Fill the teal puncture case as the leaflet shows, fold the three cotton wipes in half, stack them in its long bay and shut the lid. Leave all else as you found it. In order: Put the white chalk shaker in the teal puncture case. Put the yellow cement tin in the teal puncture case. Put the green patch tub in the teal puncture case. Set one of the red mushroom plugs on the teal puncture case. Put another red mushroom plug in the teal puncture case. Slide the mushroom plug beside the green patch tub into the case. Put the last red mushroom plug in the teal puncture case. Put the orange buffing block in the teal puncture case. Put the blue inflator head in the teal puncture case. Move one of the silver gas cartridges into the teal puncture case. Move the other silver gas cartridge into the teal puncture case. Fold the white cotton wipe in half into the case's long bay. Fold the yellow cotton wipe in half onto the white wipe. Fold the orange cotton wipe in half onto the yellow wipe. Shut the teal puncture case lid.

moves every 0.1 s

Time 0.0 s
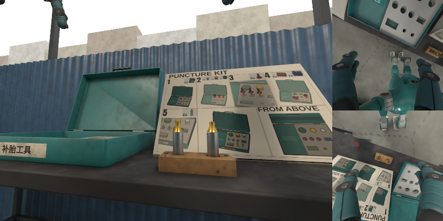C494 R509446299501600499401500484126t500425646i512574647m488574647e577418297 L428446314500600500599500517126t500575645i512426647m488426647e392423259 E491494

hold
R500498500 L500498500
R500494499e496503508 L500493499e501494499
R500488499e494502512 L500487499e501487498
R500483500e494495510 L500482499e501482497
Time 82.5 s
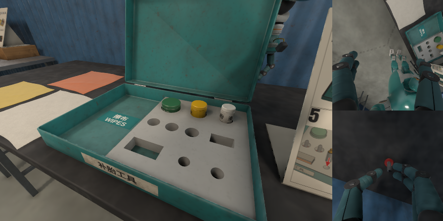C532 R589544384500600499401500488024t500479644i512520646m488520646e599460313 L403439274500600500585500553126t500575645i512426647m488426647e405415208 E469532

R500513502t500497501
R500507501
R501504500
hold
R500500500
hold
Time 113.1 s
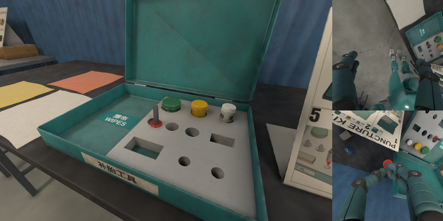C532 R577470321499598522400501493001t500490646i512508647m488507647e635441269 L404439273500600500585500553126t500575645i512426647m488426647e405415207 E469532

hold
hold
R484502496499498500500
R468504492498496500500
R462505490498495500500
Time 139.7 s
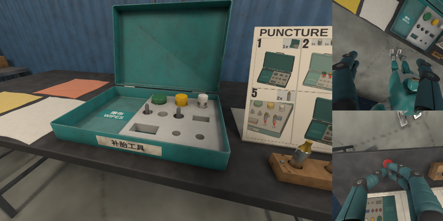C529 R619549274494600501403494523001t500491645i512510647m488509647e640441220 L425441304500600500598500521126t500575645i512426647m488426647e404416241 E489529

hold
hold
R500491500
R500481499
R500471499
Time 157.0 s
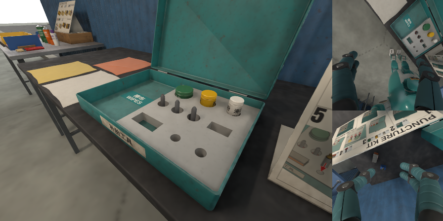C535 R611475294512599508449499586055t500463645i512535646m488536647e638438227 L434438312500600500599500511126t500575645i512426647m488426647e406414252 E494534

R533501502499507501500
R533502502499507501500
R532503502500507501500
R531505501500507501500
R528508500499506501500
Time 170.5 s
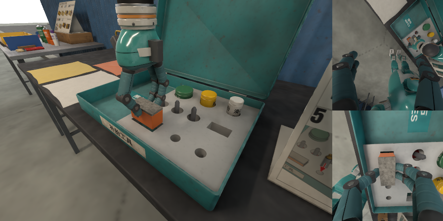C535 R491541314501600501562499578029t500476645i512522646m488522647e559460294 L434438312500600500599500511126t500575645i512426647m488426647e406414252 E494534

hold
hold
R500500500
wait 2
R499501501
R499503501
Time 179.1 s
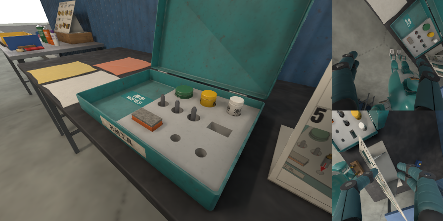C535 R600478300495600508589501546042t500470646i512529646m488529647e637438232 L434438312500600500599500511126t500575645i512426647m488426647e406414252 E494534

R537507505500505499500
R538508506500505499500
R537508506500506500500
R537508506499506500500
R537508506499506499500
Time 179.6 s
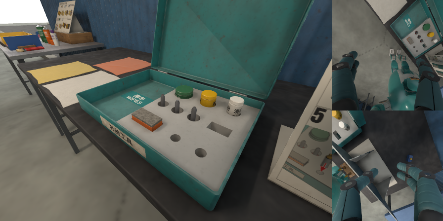C535 R620482303496600507593501536042t500470646i512529646m488529647e638439227 L434438312500600500599500511126t500575645i512426647m488426647e406414252 E494534

R537507506500506499500
R537507506500506499500
R536509506499506499500
R534511506499505500500
R531515506500505500500
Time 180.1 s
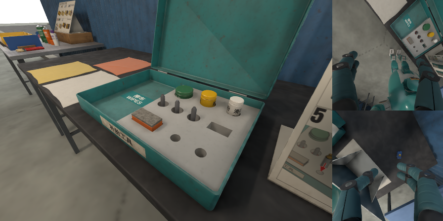C535 R640487307498600506597501526042t500470646i512529646m488529647e638440229 L434438312500600500599500511126t500575645i512426647m488426647e406414252 E494534

R528519505500505499500
R523523504498504499500
R520527504497504499500
R516531505498503499500
R513535504498503499500e498504511
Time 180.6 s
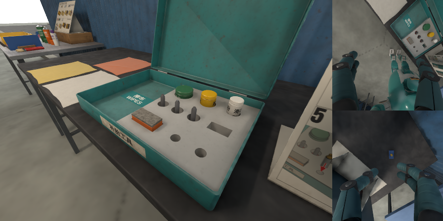C535 R653501309499600503598500518042t500470646i512529646m488529647e638443234 L434438312500600500599500511126t500575645i512426647m488426647e406414252 E494534

R511537503497503499500e497504512
R509536503498503499500
R506539502
R504537502
R501538500500500500500
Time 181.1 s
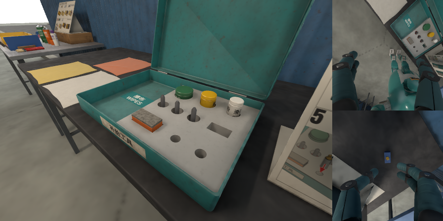C535 R657521310500600500599500514042t500470646i512529646m488529647e637447240 L434439312500600500599500511126t500575645i512426647m488426647e406414251 E494534

R500537500
R500528500
R500519500
R500508500
hold
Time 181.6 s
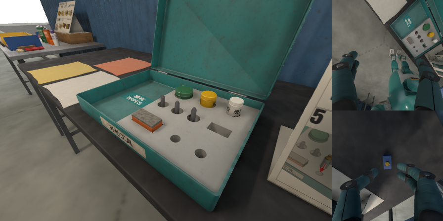C535 R657535310500600499599500514042t500470646i512529646m488529647e637451243 L434439312500600500599500511126t500575645i512426647m488426647e406414251 E494534

hold
R500504500t500501499m500499499
R500509500t500505499i500497500m500496499
R500513500t500502500i500498500m500498500
R499516501t500504499i500497499m500497499
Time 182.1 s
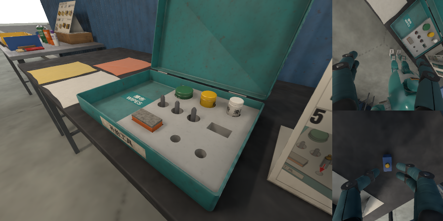C535 R657539310500600500599500514037t500473645i512527646m488527646e637452243 L434439312500600500599500511126t500575645i512426647m488426647e406414251 E494534

R499518500t500499500i500500501m500500501
R500517500
R500517500i500501501m500501501
R499516500
R500513500e498502505
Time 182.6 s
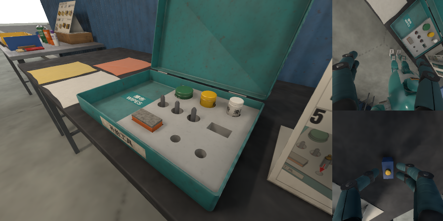C535 R657548310500600499599500514038t500472645i512527647m488527647e636456246 L434439312500600500599500511126t500575645i512426647m488426647e406414251 E494534

R500508501
R499504501
R500500500
hold
hold
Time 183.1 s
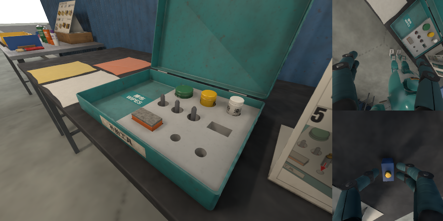C535 R657549310500600500599500514038t500472645i512527647m488527647e636456247 L434438312500600500599500511126t500575645i512426647m488426647e406414252 E494534

Rt500503501i500495500m500495500
Rt500504501i500494500m500494500
Rt500504500i500494499
Rt500506500i500494500m500494500
Rt500506500i500494500m500494500
Ri500495500m500494500
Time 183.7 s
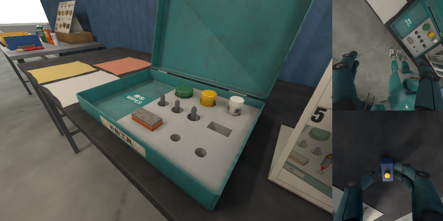C535 R657549310500600500599500514024t500479646i512520647m488520647e636455247 L434438312500600500599500511126t500575645i512426647m488426647e406414252 E494534

Rt500501499i500499499m500498499
Rt500505498i500496498m500495498
Rt500510496i500493497m500493497
Rt500512496i500492498m500491497
Ri500492498
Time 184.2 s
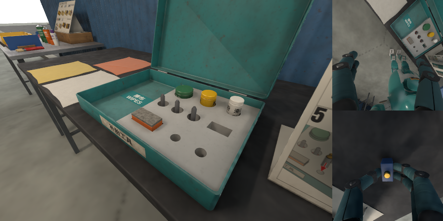C535 R657549310500600500599500514022t500480645i512519646m488518647e636455247 L434438312500600500599500511126t500575645i512426647m488426647e406414252 E494534

hold
hold
hold
R500491500
R500481500
R500470500
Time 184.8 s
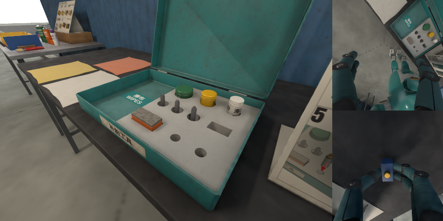C535 R657545310500600500599500514022t500480645i512519647m488518647e636454246 L434438312500600500599500511126t500575645i512426647m488426647e406414252 E494534

R500464499
R500461499
R500461499
R499462500
R497462499
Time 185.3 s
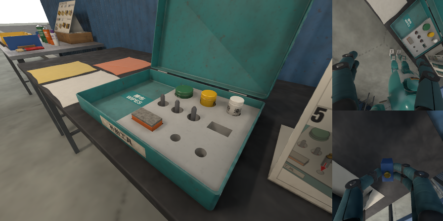C535 R656525310500600500599500514022t500480645i512519647m488518647e637447240 L434438312500600500599500511126t500575645i512426647m488426647e406414252 E494534

R495462498501500500500
R494462498502499501500
R493463498502498501500
R491463497501498500500
R489464497501498500500
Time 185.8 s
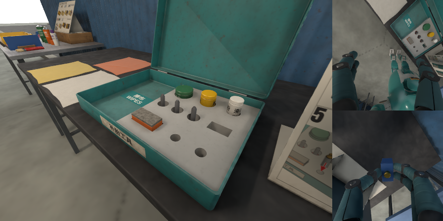C535 R653504309500600503599500516022t500480645i512519647m488518647e638443234 L434438312500600500599500511126t500575645i512426647m488426647e406414252 E494534

R488464497502498501500
R486465497502498501500
R485467496502498500500
R482471496502497500500
R478475496502497501500
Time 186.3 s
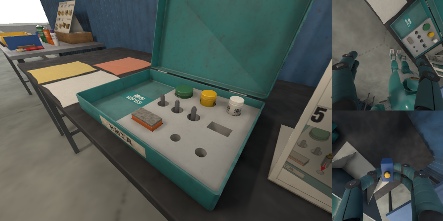C535 R645486307499600507598500521022t500480645i512519647m488518647e638440230 L434438312500600500599500511126t500575645i512426647m488426647e406414252 E494534

R475479496501496501500
R472483496500495500500
R467487496500494500500
R464491496500494501500
R463492496501494501500
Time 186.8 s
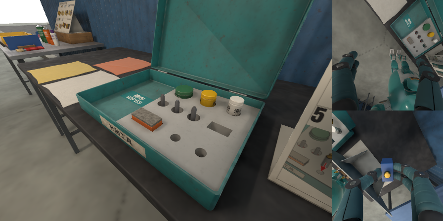C535 R628477305498600508595500530022t500480645i512519647m488518647e638439228 L434438312500600500599500511126t500575645i512426647m488426647e406414252 E494534

R463492496501494500500
R463493495500494500500
R462493495500494501500
R463493495500494501500
R463493496501494501500e495494508
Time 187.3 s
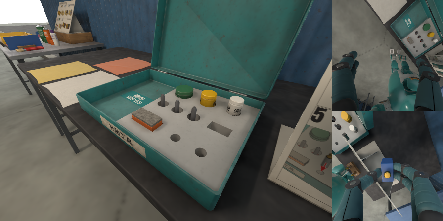C535 R608473302496600509591500540022t500480645i512519647m488518647e637438231 L434438312500600500599500511126t500575645i512426647m488426647e406414252 E494534

R462493496501494501500
R464493496501495500500
R479498498500497500500
R493499500
R500500500
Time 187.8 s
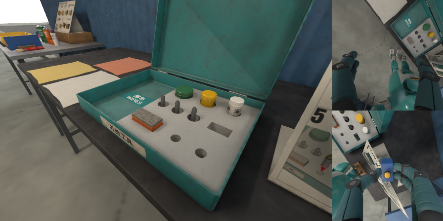C535 R594471301496599510588499547022t500480645i512519647m488518647e635436235 L433439312500600500599500511126t500575645i512426647m488426647e406414251 E494534

hold
hold
hold
R484500500500497500500
R469500499500495500500
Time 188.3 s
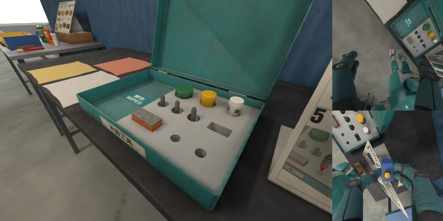C535 R591471301495599510588500548022t500480645i512519647m488518647e635436236 L434438312500600500599500511126t500575645i512426647m488426647e406414252 E494534

R461501499499494500500
R461503500499495500500
R462506501499495499500
R463507502499495499500e485494525
R463508503499495500500e483494525
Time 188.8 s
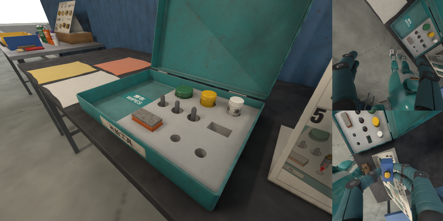C535 R570474301496600507582499557022t500480645i512519647m488518647e628433249 L434438312500600500599500511126t500575645i512426647m488426647e406414252 E494534

R463509503499495500500e482495525
R463509503499495499500
R464509503499495499500
R463508503499495500500
R463509503499495500500
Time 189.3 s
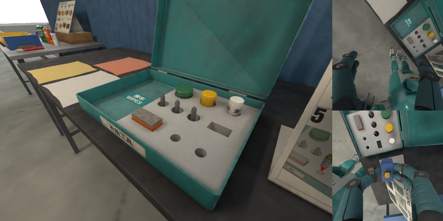C535 R550479303496600505577500564022t500480645i512519647m488518647e617431264 L434438312500600500599500511126t500575645i512426647m488426647e406414252 E494534

R466512503499495499500
R470514503499495499500
R475518504499495500500
R480522504499496500500e484505514
R485526504499497499500e487507512
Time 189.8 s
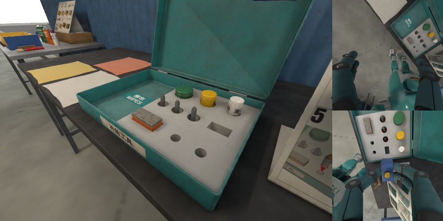C535 R535488304498600502570500571022t500480645i512519647m488518647e605433275 L434438312500600500599500511126t500575645i512426647m488426647e406414252 E494534

R490530505500497499500e491510511
R495534505500497500500
R498537505499497500500
R500536505499497499500
R500538505499497499500
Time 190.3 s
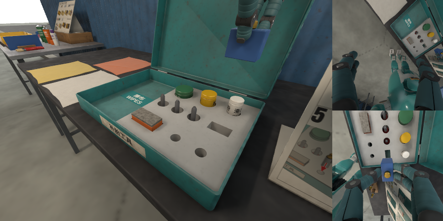C535 R532506307499600501566500575022t500480645i512519647m488518647e602441280 L434438312500600500599500511126t500575645i512426647m488426647e406414252 E494534

R500538504
R500538504500498499500
R500538503e496516506
R499538502e496516505
R500537501e497518504
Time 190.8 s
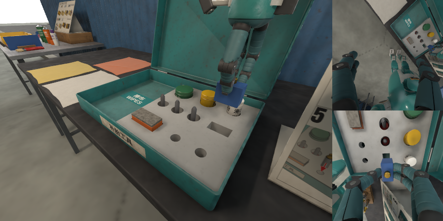C535 R532527309501600500564500577022t500480645i512519647m488518647e600451284 L434438312500600500599500511126t500575645i512426647m488426647e406414251 E494534

R500537500e497519504
R500528500
R500518500
R500508501
hold
